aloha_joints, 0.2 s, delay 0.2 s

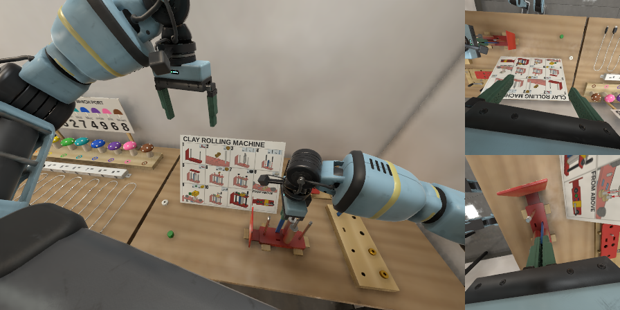R joints 96 22 -90 103 -99 88 -20, 423 -53 151, -1 0 -100, 98 18 -1, 4. L joints 121 44 -73 99 -73 115 -119, 440 235 435, 0 0 -100, 0 100 0, 110. Torso joints 485. Base. Camera 136 26 616, 72 24 -65, 31 -95 0
[2.110, 0.760, -1.275, 1.720, -1.276, 2.007, -2.085, 1.00, 1.675, 0.389, -1.576, 1.796, -1.728, 1.544, -0.345, 0.03, 0.485, 0.000, 0.000, 0.000]

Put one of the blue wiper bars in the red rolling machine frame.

[2.110, 0.760, -1.275, 1.720, -1.276, 2.007, -2.084, 1.00, 1.663, 0.391, -1.585, 1.790, -1.741, 1.533, -0.350, 0.00, 0.485, 0.000, 0.000, 0.000]
